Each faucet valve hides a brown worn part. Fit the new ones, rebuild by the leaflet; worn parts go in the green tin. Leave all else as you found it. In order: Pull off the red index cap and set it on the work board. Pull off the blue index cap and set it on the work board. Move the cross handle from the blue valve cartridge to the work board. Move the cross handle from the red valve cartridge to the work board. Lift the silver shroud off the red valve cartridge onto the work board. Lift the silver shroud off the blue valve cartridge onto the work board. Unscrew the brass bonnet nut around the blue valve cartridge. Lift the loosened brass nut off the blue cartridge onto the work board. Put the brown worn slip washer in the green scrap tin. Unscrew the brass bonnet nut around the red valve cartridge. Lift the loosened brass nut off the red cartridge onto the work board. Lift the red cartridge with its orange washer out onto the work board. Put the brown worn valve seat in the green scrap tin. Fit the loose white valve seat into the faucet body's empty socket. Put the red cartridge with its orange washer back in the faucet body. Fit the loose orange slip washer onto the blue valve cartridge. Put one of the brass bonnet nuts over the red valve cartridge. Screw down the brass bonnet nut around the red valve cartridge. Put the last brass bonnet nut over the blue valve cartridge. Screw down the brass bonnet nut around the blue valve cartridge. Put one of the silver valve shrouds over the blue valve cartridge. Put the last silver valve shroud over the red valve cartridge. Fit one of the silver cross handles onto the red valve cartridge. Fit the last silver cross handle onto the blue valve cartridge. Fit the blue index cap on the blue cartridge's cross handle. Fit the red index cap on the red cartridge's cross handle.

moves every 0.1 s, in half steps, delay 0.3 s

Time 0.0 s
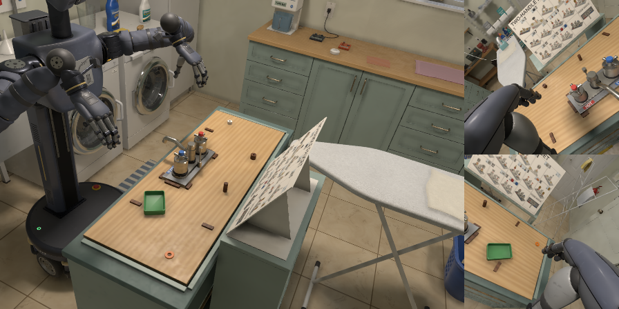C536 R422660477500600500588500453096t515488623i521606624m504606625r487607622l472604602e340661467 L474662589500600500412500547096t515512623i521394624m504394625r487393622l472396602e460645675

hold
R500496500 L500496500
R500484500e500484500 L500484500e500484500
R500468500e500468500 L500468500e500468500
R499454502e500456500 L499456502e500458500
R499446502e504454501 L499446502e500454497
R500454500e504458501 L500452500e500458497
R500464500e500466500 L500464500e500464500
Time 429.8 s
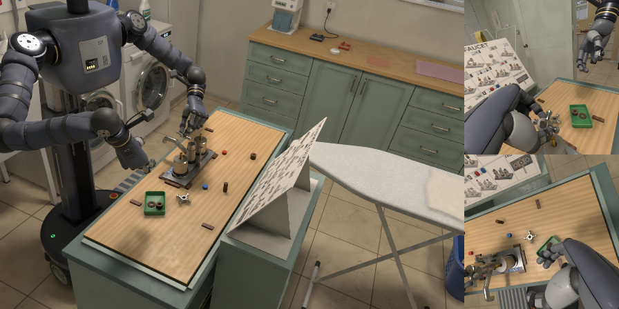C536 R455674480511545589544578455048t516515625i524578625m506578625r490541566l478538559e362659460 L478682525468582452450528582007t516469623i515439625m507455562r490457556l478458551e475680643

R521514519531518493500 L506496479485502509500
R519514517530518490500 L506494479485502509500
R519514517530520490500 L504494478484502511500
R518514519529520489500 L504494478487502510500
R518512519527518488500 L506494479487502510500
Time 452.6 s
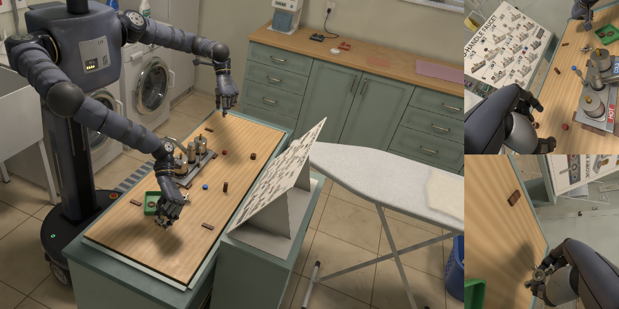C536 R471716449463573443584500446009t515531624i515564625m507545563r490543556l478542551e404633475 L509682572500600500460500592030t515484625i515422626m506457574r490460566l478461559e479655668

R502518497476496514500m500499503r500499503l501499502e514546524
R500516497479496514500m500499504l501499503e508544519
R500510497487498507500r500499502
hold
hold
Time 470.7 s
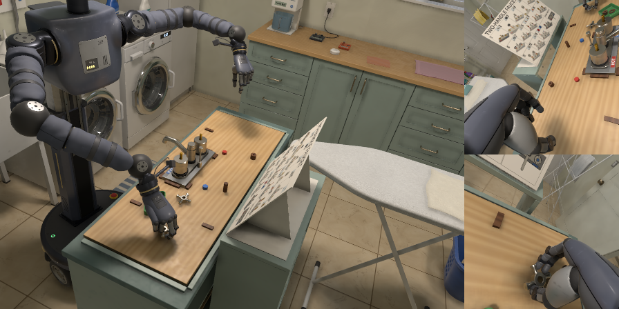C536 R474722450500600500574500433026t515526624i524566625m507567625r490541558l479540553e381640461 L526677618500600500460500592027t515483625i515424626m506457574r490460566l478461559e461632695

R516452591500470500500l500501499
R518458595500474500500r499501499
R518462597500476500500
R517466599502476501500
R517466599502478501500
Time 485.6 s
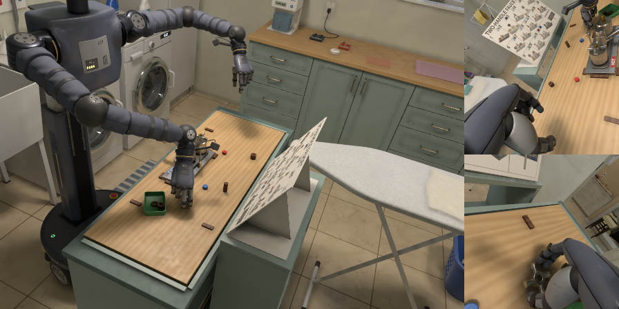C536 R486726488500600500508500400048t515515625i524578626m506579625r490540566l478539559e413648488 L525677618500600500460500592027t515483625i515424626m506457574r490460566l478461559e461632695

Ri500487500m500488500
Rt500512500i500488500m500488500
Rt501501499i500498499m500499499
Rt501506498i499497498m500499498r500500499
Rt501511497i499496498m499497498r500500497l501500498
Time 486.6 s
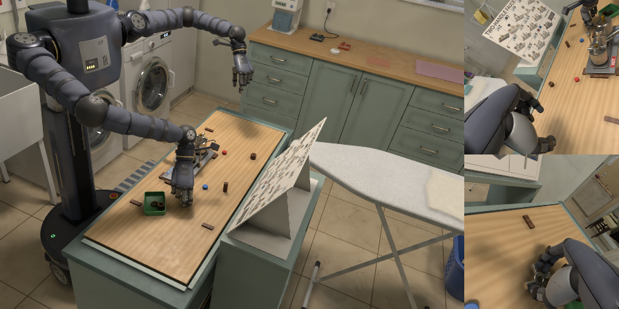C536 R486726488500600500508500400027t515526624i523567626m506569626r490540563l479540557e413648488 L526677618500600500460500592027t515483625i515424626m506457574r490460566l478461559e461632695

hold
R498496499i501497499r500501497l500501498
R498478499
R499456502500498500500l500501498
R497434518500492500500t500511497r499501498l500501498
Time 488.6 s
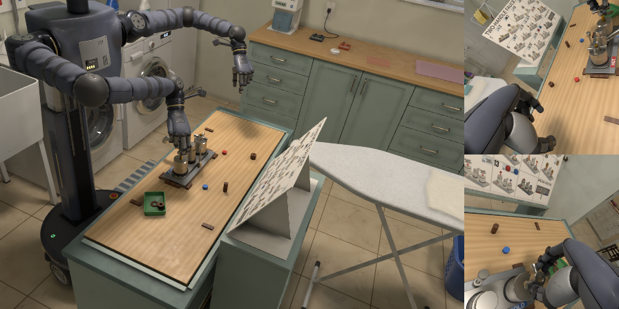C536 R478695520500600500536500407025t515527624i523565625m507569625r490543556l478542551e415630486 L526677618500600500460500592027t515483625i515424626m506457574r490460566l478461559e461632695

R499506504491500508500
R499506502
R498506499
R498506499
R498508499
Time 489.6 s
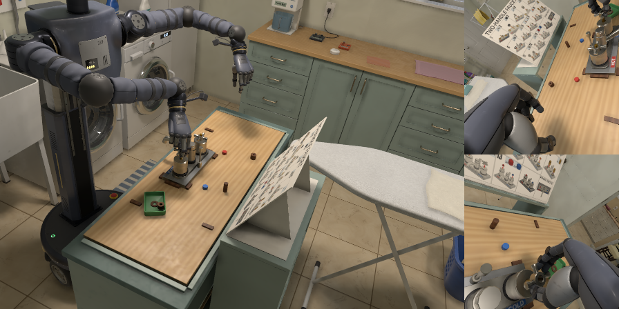C536 R477699521495600495536497407025t515527624i524564625m507569625r490543556l478542551e417631490 L526677618500600500460500592027t515483625i515424626m506457574r490460566l478461559e461632695

R500504500
R500508500
R500512500
R498512499
R498512499
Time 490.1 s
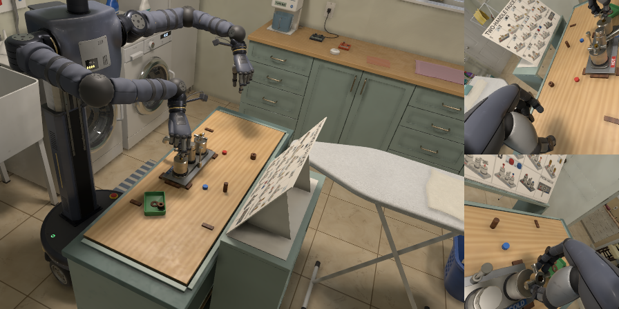C536 R477699521495600495536497407025t514527624i524565625m507569625r490543556l478542551e417632490 L525677618500600500460500592027t515483625i515424626m506457574r490460566l478461559e461632695

R500512500
R500512500
R500510500
R498506499
hold
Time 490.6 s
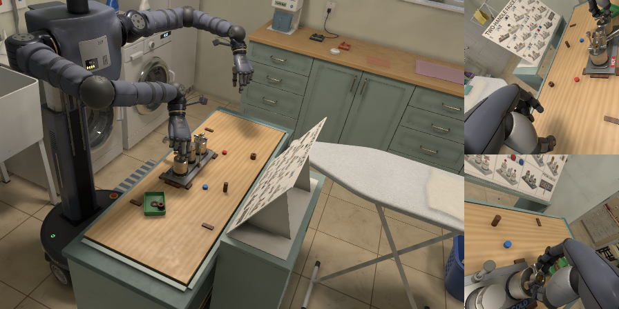C536 R477703521495600495536497407025t514527624i524565625m507569625r490543556l478542551e417634491 L525677618500600500460500592027t515483625i515424626m506457574r490460566l478461559e461632695

hold
R500500500t500508498m499494498
Rt500503500i500499500m500498500
Rt500499500i500501500m500501500
Rt500498500i500503500m500502500
Rt500497500i500504500m500503500
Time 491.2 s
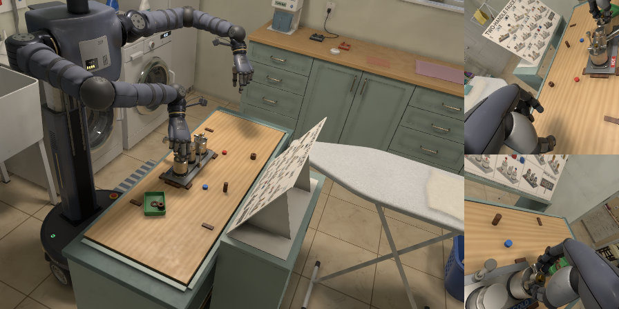C536 R477704521495600495536497407025t514527624i524565625m507569625r490543556l478542551e417634491 L526677618500600500460500592027t515483625i515424626m506457574r490460566l478461559e461632695

Rt500496500i500505500m500504500
Rt500495500i500508500m499506500r500498504l501498502
Ri500506500m499503500l500499502
Rm499500500r500498507l501498505
Rr500500504l500500504
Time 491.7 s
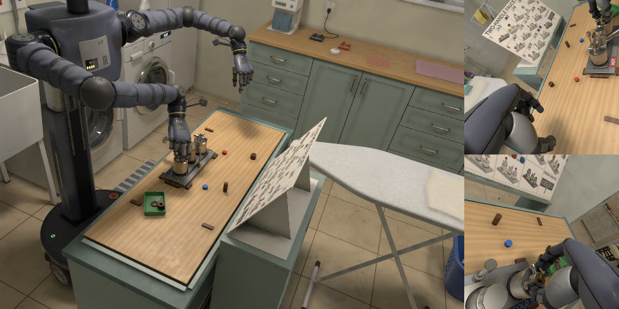C536 R477704521495600495536497407034t515522624i523569625m507574626r490543556l478542551e417634491 L525677618500600500460500592027t515483625i515424626m506457574r490460566l478461559e461632695

R500496500r500500503l500499503
R498476499r500500502l500500502
R501456498t501504500i500496500m500496500r500499503l501499503
R506452495501496498500i500499500m500498499
R516460489501492498500t501508499i500497500m500496499r500500499l501500500
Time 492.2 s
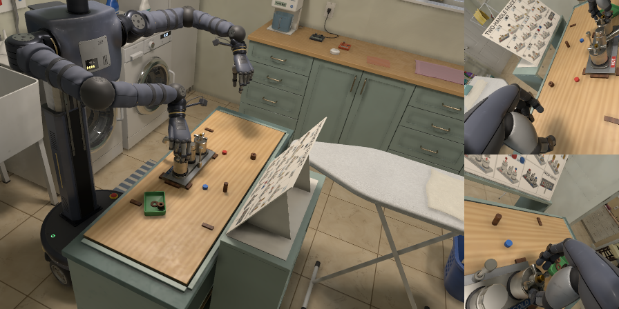C536 R477703521495600495536497407040t514519624i524575625m506575626r490541563l478540557e417633490 L526677618500600500460500592027t515483625i515424626m506457574r490460566l478461559e461632695

R536484480502490497500t500501500i500499500m500498500r500500501l500500501
R556510470502490497500t500504499i500497499m500497499r499500500l500500499
R567538463504488498500t499500500i500499500m500500501r500500501l500500501
R569554463504488498500t500498500r500500501
R563570465502490497500m500501501
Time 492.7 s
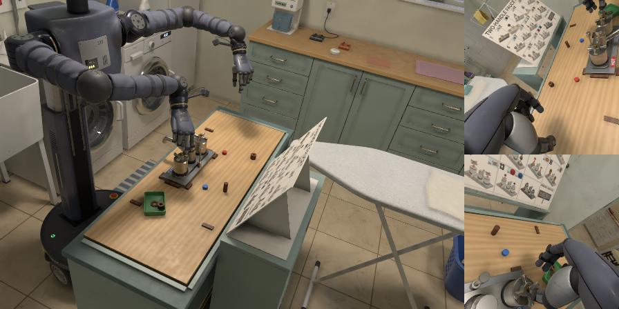C536 R483695518497600496541497409031t515525624i524571625m506570625r490540565l479539559e417629489 L525677618500600500460500592027t515483625i515424626m506457574r490460566l478461559e461632695

R553578470504490495500
R536576480504490495500
R520568487502492497500
R506542495501494498500
R501516498
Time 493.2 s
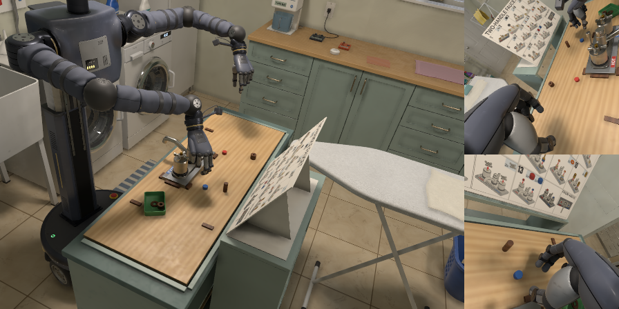C536 R499711509499600499550500413032t515523624i524571625m506571626r490540566l479539560e419640494 L526677618500600500460500592027t515483625i515424626m506457574r490460566l478461559e461632695

hold
hold
R502520501
R503540502t500503500i500496500m500495499
R502540504t500504500m500494499
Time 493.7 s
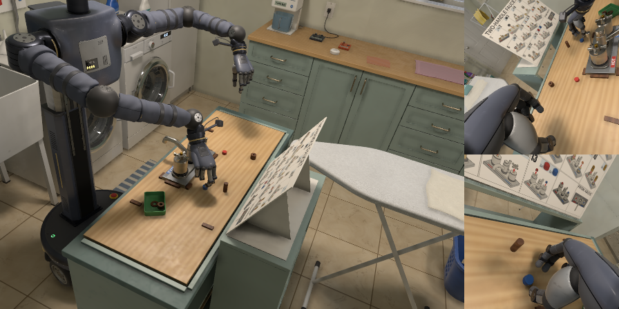C536 R501718508499600500553500415032t515523624i524571625m506571626r490540566l479539560e419643495 L525677618500600500460500592027t515483625i515424626m506457574r490460566l478461559e461632695

R502526501i500495500
R500512500t500503500i500495500m500495500
R499506502t500503500i500495500m500496500
Rt500503500i500495500m500496500
Rt500503500i500495500m500496500
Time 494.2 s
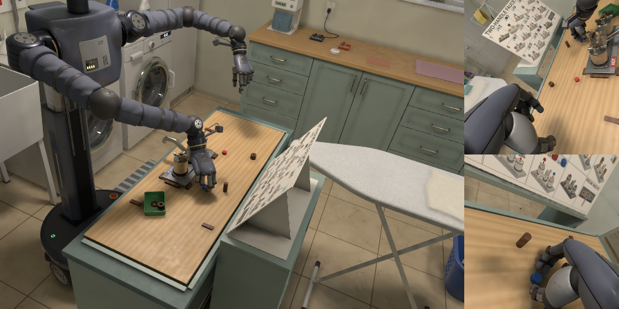C536 R501725509499600500553500415024t515527624i524567625m506565625r490540566l479539560e420647498 L526677618500600500460500592027t515483625i515424626m506457574r490460566l478461559e461632695

Rt500503500i500495500m500496500
Rt500499500i500497500m500498500
R500496500t500504499i500499499m500499499r500500499
R500482500t500509497i499497498m500498498r500500497l500500497
R498462499i499498499l501500497
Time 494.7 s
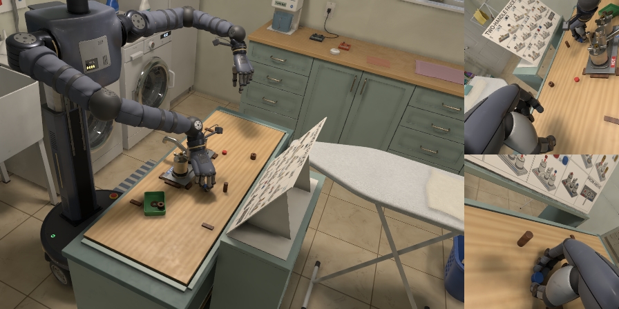C536 R501726509500600500553500415015t515529624i524560626m506560625r490540566l479539560e420648498 L526677618500600500460500592027t515483625i515424626m506457574r490460566l478461559e461632695

R490438503498502499500t501508498i499496499m500497499r500500497e493470477
R480420510500504500500t501505499r500500497l501501498
R465416519500504500500l500500498
R454418523500504500500i500496499r500500497l500500498
R442426529500504500500i500497499m500498499l500500498
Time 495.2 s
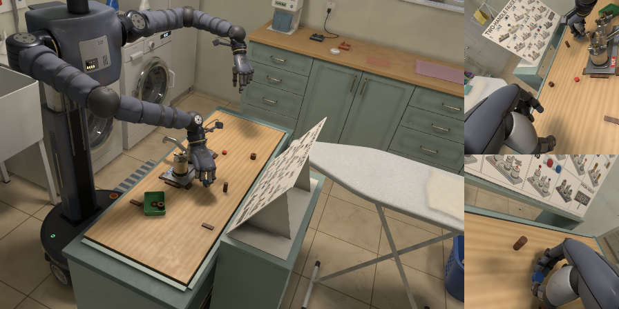C536 R500716509500600499552499414013t515531623i524560625m506560625r490540563l479539557e419641494 L526677618500600500460500592027t515483625i515424626m506457574r490460566l478461559e461632695

R434434533502504501500r500501498
R432450536502504501500t500505499l500501499
R436466534500504503500
R450492525500504503500r499501499
R469512514500504503500
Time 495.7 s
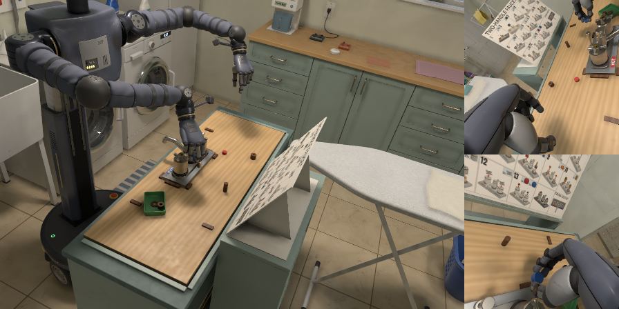C536 R488698516501600500549499413014t515531624i524559625m506559625r490540559l479540554e415631487 L526677618500600500460500592027t515483625i515424626m506457574r490460566l478461559e461632695

R485516506
hold
hold
R499500502
hold
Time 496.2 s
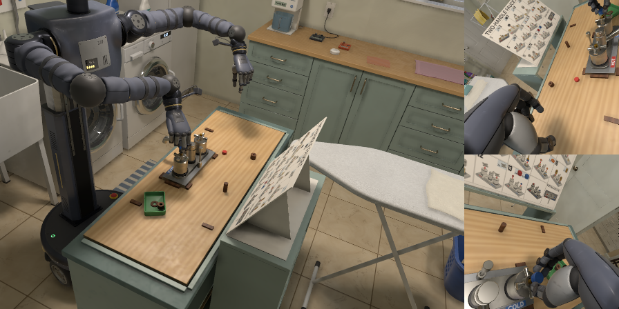C536 R477696521500600500546500411014t515530624i524559625m506559625r490541558l478541553e413630485 L525677618500600500460500592027t515483625i515424626m506457574r490460566l478461559e461632695

hold
R500504500
R500506500
R499510502
R499512502
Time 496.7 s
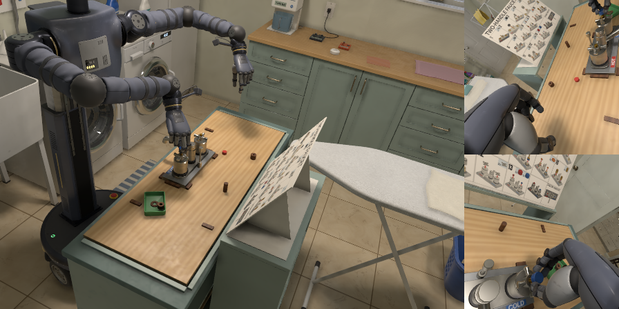C536 R477696522500600500546500411014t515530624i524559625m506559625r490541558l478541553e413630485 L525677618500600500460500592027t515483625i515424626m506457574r490460566l478461559e461632695

R500512500
R500510500t502505499m500498500
R498506499
hold
hold
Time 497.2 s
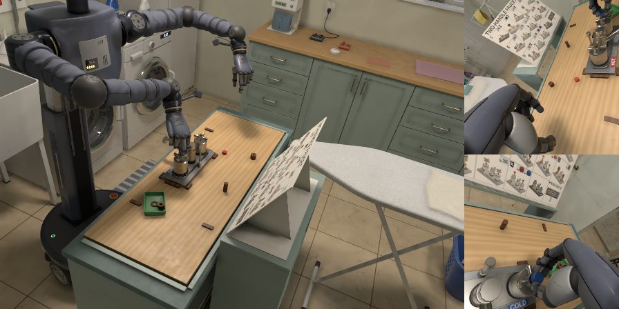C536 R477699522500600500546500411014t515530624i524559625m506559625r490541558l478541553e414631485 L525677618500600500460500592027t515483625i515424626m506457574r490460566l478461559e461632695

hold
R500500500t501511497i498494498m499495498r500500501
R500502500t501519494i498490497m499491496r500501500
R500504500t502524491i497487495m499489494r500501499l500501499
R500506500m500490495r500501498
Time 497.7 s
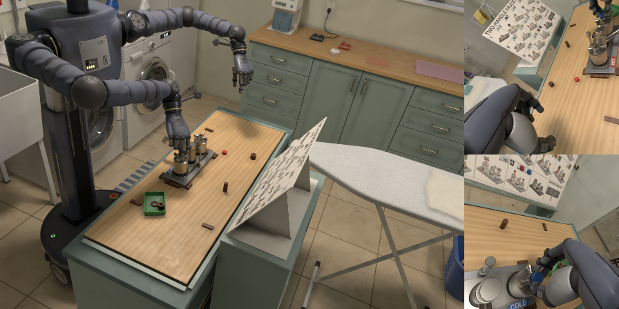C536 R477699522500600500546500411013t516531624i524559625m506559625r490541559l478541553e413632485 L525677618500600500460500592027t515483625i515424626m506457574r490460566l478461559e461632695

R500508500t502524491i498486495m500490495r500501498l500501498
R500510500i498486495r500501498
R500512500
R500512500
hold
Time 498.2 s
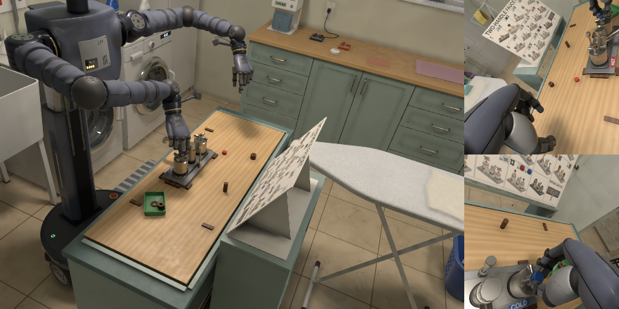C536 R477700522500600500546500411011t516532624i524558625m506558624r490543557l478542551e414632485 L525677618500600500460500592027t515483625i515424626m506457574r490460566l478461559e461632695

R500510500500500500500
hold
hold
R500502500
R500496500
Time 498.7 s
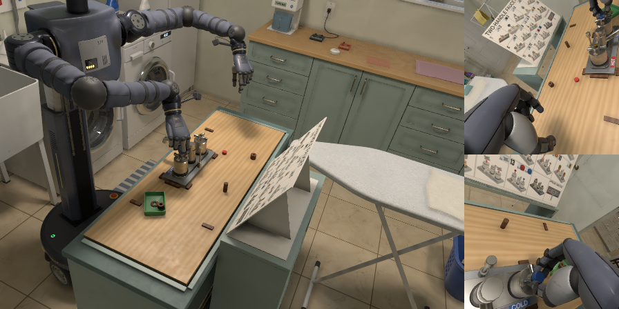C536 R477700522501600500546500411010t516533623i524558625m506558624r490543556l478542551e414632485 L525677618500600500460500592027t515483625i515424626m506457574r490460566l478461559e461632695

R500496500
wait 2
Rt501518494i498489496m500492496
Rt500506499i499496499m500497499
Rt500499500i500501500m500501500
Rt500498500i500502500m500502500
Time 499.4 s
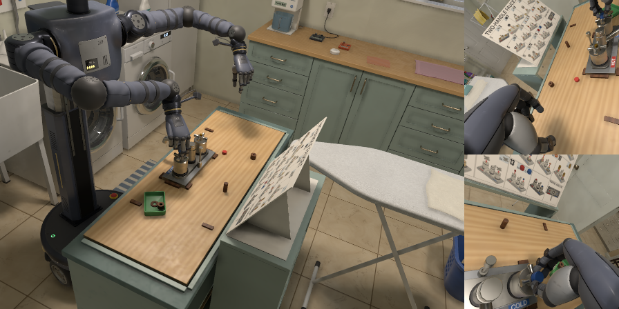C536 R477700522500600500546500411013t516531624i524560626m506559625r490543556l478542551e413632485 L525677618500600500460500592027t515483625i515424626m506457574r490460566l478461559e461632695

Rt500497500i500503500m500503500
Rt500496500i500504500m500504500
Rt500495500i499507500m500507500r500498503l501498502
Rt500497500m500507500r500497504l500499502
Rm500504500r500498506l501498506
Ri500501500l500499504
hold
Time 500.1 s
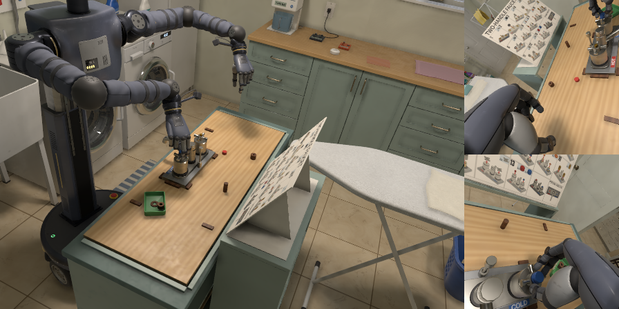C536 R477700522500600500546500411026t516526624i524567626m506567625r490541559l478540553e414632485 L525677618500600500460500592027t515483625i515424626m506457574r490460566l478461559e461632695

Rt499500500r500500502l500500502
Rr500500502
Rr500500502
Rr500500502l501500502
R500496500t500496500i500504500m500504500 L500498497t500503500i500497500
R498476499t500489500i500511500m500511500 L498492486t500508500i500492500
R496454495500496500500 L495486471
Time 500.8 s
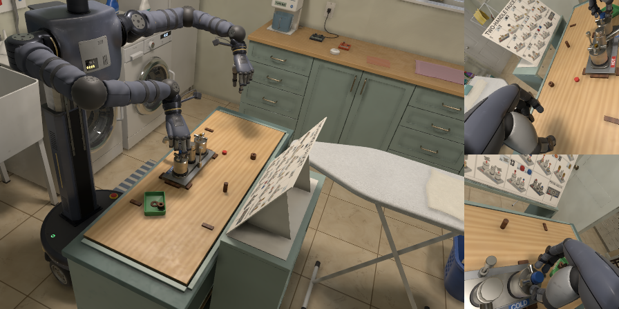C536 R477700522500600500546500411028t515525624i524568626m506568625r490540565l478539558e414632485 L525677618500600500460500592027t515483625i515424626m506457574r490460566l478461559e461632695

R483442479500490500500 L490502444
R467440461500486500500 L486526421
R452442445500486500500 L485546408
R443446433500486500500 L487556406
R439450428502486501500 L487562409
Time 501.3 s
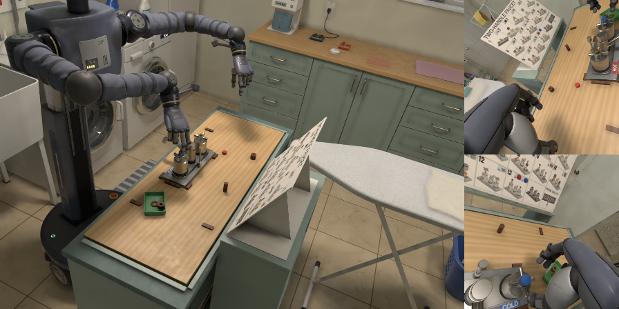C536 R475690519500600499550499414049t515515624i524579626m506579625r490540566l479539560e411627482 L524677609500600500460500592039t515490625i515416626m506457574r490460566l478461559e464636693

R437454428502488501500 L485568412
R435458427500490500500 L486570416
R433462426499490502500 L488574417
R435466424499488502500 L489578423
R435468424500488500500 L488580427e509546446
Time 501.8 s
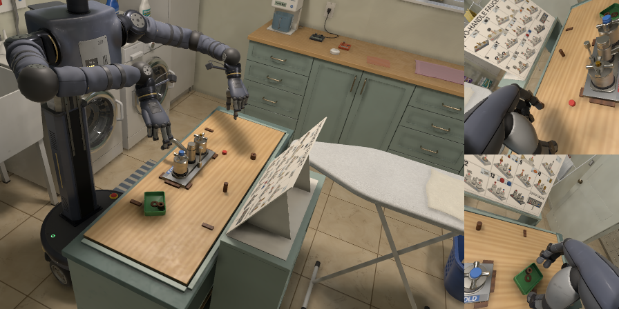C536 R459677501501600500560500420050t515515624i524579626m506579625r490540566l479539560e390618466 L521693585499600500460500592039t515490625i515416626m506457574r490460566l478461559e474653678

R433472423500488500500 L490578444
R433476423500488500500 L494568462
R432484425502486501500 L497542485
R437492428500486500500 L498514496
R450506444500484500500
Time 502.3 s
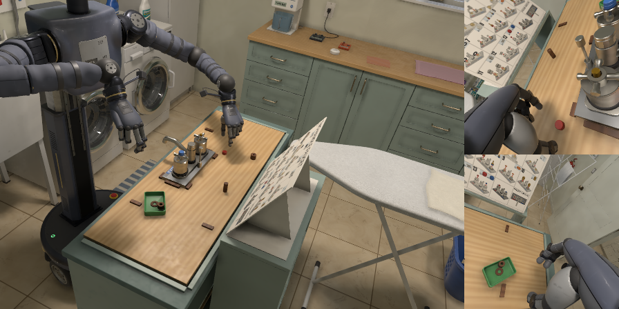C536 R442668481501600500569499427050t515515624i524579626m506579625r490540566l479539560e359617455 L518713567499600500460499592039t515490625i515416626m506457574r490460566l478461559e477667663

R467520461499484502500
R485518481
R496508495
R500500500500500500500
hold
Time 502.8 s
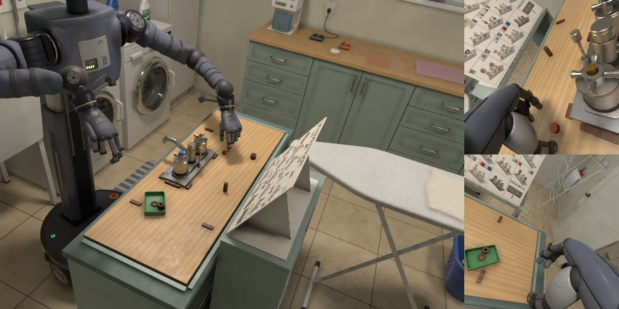C536 R428669466500600500578500437050t515515624i524579626m506579625r490540566l479539560e333622456 L518717566500600500460500592039t515490625i515416626m506457574r490460566l478461559e476669661

hold
hold
Lt500503500i501496500m500500504
Lt500509501i504489501m499495523
Lt500516500i506484500m498472544
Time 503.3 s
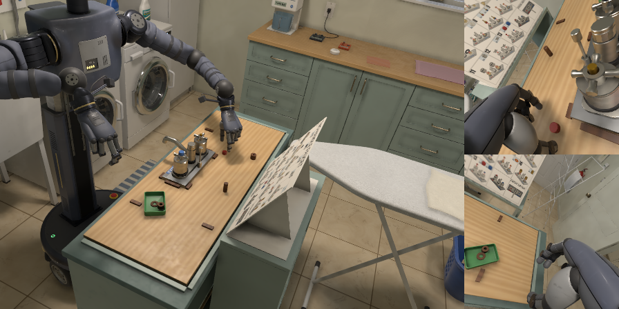C536 R428669466500600500578500437050t515515624i524579626m506579625r490540566l479539560e331623456 L518717566500600500460500592039t515490625i515416626m506457574r490460566l478461559e476669661

Lt500518498i506486499m498448544
Li505490497m498449526
Lm503463507
Lt500503499m502482500
Li501496499
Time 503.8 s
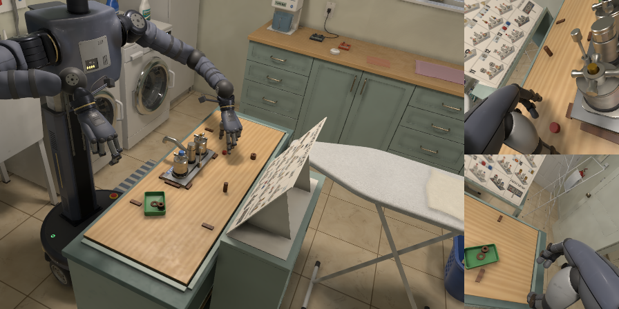C536 R428669466500600500578500437050t515515624i524579626m506579625r490540566l479539560e332623456 L518717566500600500460500592090t515510624i522398625m504411625r490460566l478461559e476669661

hold
hold
hold
hold
hold
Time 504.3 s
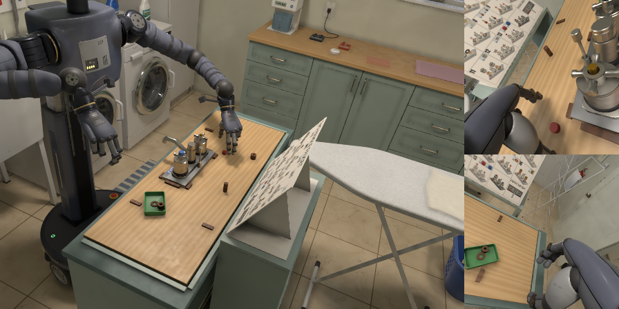C536 R428669466500600500578500437050t515515624i524579626m506579625r490540566l479539560e332623456 L518717566500600500460500592096t515512623i524395625m506393625r490460566l478461559e476669661

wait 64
Lt500490502i500506501m501505500
Lt500483502i500513501m501512500
Lt500484501m500512500
Lt500489500m500512500
Lt500490500i500507499m500512500
Lt500486500i500510500m500512500
Lt500487500i500511500m500512500
Lt500490500i500511500m500512500
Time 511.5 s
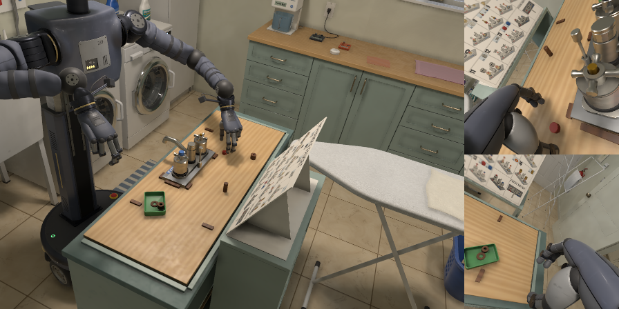C536 R428669466500600500578500437050t515515624i524579626m506579625r490540566l479539560e332623456 L518717566500600500460500592071t515494625i523409626m506408625r490460566l478461559e476669661

Lt500497500i500511500m500511500
Lt500498500i500505500m500505500
Lt500501500i500502500m500501500
Lt500495499i500503499m500502499r500500499
Lt500497500i500503500m500502500r499500500
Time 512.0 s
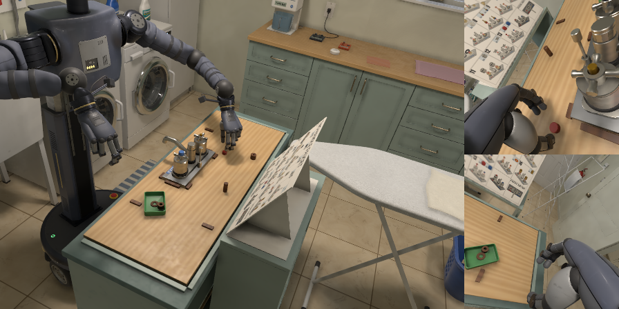C536 R428669466500600500578500437050t515515624i524579626m506579625r490540566l479539560e332623456 L518717566500600500460500592038t515480625i523426626m506427625r490460566l478461559e476669661

Lt500496499i500503499m500503499r500500499
L500504500t500501500i500499500m500499500r500500501
L502518501t500501500i500501500m500500501r501500500
L502532501
L499536502i500501500m500501500
L499532502t500495500i500504500m500505499r499500500
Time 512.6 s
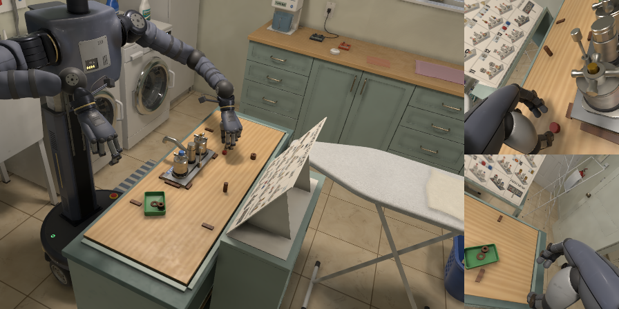C536 R428669466500600500578500437050t515515624i524579626m506579625r490540566l479539560e332623456 L518718566500600500460500592033t515477624i523429625m506429625r490460566l478461559e476670661

L500524500i500505500m500506499
L502516501m500505500
L502508501t500496500i500505500m500504500
L500504500t500496500i500505500m500504500
Lt500496500i500505500m500505500
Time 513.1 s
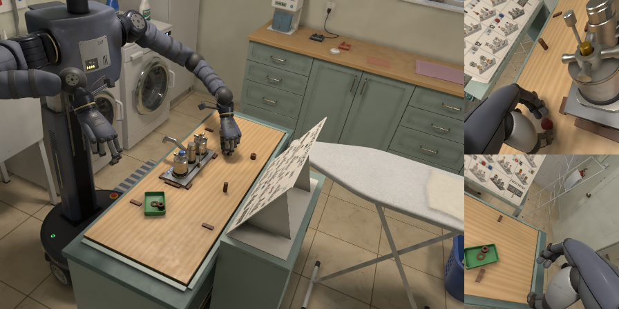C536 R428669466500600500578500437050t515515624i524579626m506579625r490540566l479539560e332623456 L518725566500600500460500592024t515473624i523434625m506434625r490460566l478461559e475672660

Lt500496500i500505500m500504500
Lt500501500i500501500m500505500
Lt500497499i500502499m500501499
L499496502t501492498i499503499m500502499r500499498l501500499
L499478502t501489498r500500497l501500497
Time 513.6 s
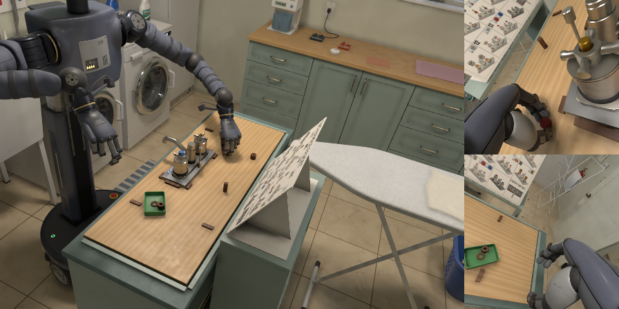C536 R428669466500600500578500437050t515515624i524579626m506579625r490540566l479539560e332623456 L518726566500600500460500592015t515470625i524439626m506440626r490460566l478461559e475673660

L499458502t501493498
L494438498t500495499i500504499r500500497
L483428492t500496499r500500497l500500498
L465422486l500500498
L447422480i499503499r500499498l500499498
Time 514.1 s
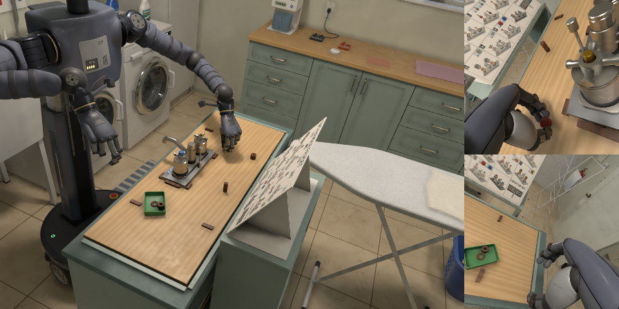C536 R428669466500600500578500437050t515515624i524579626m506579625r490540566l479539560e332623456 L518720566500600500460500592014t515468624i523439626m506439625r490460563l479460557e475671661

L436426475
L428434472500498500500t501494499
L427448474r500499499
L431464475t501494498
L449490481r500499499l500500499
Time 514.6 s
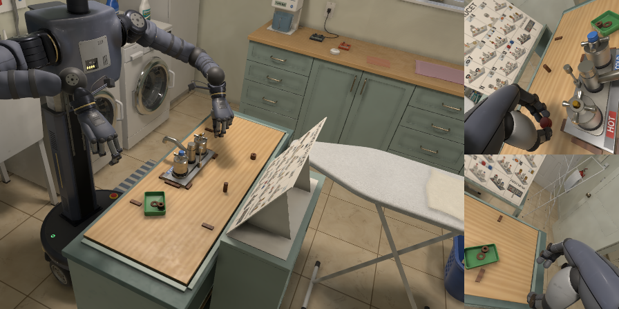C536 R428669466500600500578500437050t515515624i524579626m506579625r490540566l479539560e332623456 L504699561500600500460500591014t515468624i523440626m506440625r490459560l478459554e479666660

L467510487
L485512493
hold
hold
hold
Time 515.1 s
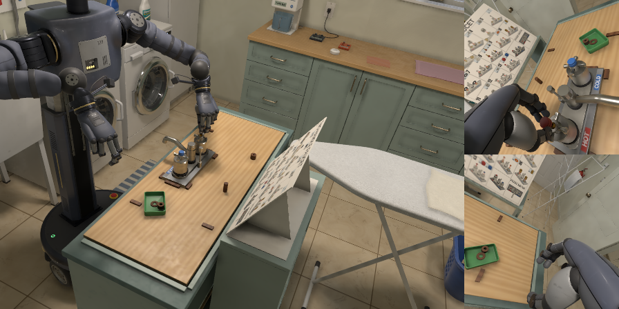C536 R428669465500600500578500437050t515515624i524579626m506579625r490540566l479539560e332623456 L492696556500600500459500591014t515468624i524439626m506440625r490458559l478459553e479668656

L502502501
L503506502
L502512504
L502514501
L500512500
L498508499
hold
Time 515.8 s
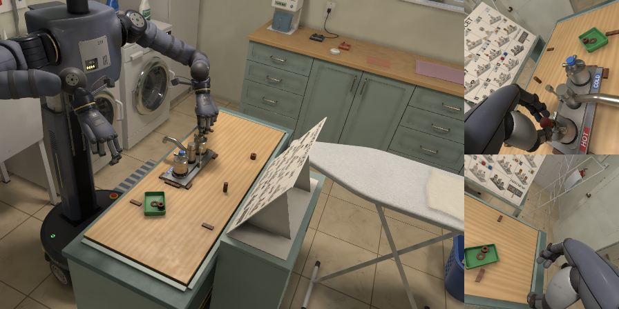C536 R428669466500600500578500437050t515515624i524579626m506579625r490540566l479539560e332623456 L492698557500600500459500591014t515468624i524439626m506440625r490458559l478459553e478669657

L500502500
hold
hold
Lt501493498i499505498m500504498
L500502500t502485495i499509497m499508496
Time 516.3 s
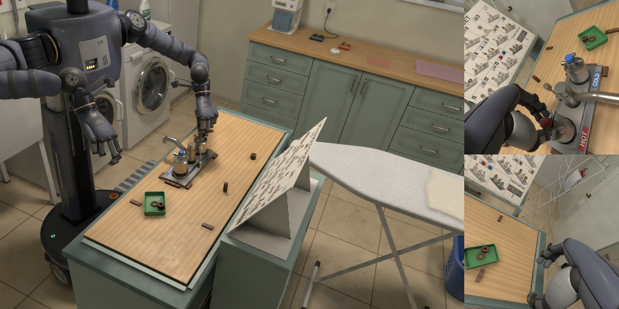C536 R428669466500600500578500437050t515515624i524579626m506579625r490540566l479539560e332623456 L492699556500600500459500591014t515468624i524439626m506440625r490458559l478459553e478669657

L500504500t503477491i498513495m499512494r500500499
L500506500t503476491r500499498l500499499
L500508500l500499498
L499510502r500499498
L499512502m500510496
